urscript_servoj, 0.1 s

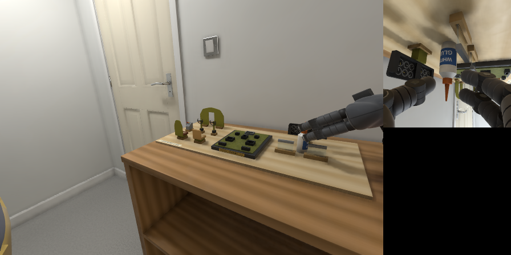R joints 104 76 -124 107 -18 26 -22, 767 -378 90, 40 75 -53, -88 47 0, 35, tips 0 -28 175, 15 29 177, -15 29 177. Torso joints 621. Base. Camera 170 -375 277, 77 56 -30, 57 -82 -7
servoj([1.8159, 1.3319, -2.1662, 1.8617, -0.3080, 0.4501, -0.3865])
rq_move(197)
set_thumb([0.000, -0.028, 0.175])
set_index([0.015, 0.029, 0.177])
set_middle([-0.015, 0.029, 0.177])
set_torso([0.621])
set_base([0.000, 0.000, 0.0000])

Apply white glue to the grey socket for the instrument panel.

servoj([1.7765, 1.3103, -2.1652, 1.8561, -0.2680, 0.4280, -0.3858])
rq_move(210)
set_thumb([0.000, -0.026, 0.175])
set_index([0.015, 0.026, 0.177])
set_middle([-0.015, 0.026, 0.177])
